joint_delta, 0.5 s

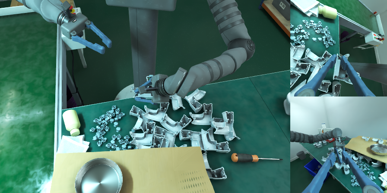R joints 88 76 -109 144 4 -4 -108, 399 -77 318, 40 89 -23, 91 -41 1, 23. L joints 47 35 -52 97 -117 101 -54, 465 58 132, -25 -61 -75, -89 -17 43, 15. Camera 980 165 872, -57 -9 -82, -16 99 0

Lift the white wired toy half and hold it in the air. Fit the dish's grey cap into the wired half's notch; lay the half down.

L519503423526446490360485
